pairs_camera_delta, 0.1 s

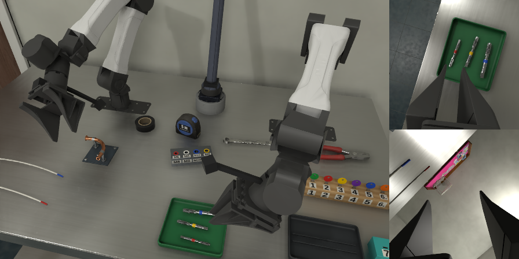R -324 8 775, 7 89 -46, 81 -32 -49, 75. L 40 170 617, -52 69 50, 9 -53 84, 23. Camera 621, 0 -77 -64

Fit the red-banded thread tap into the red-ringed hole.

L: position x=-14 y=+27 z=+12 rotation rx=+5.2 ry=+4.5 rz=+0.9
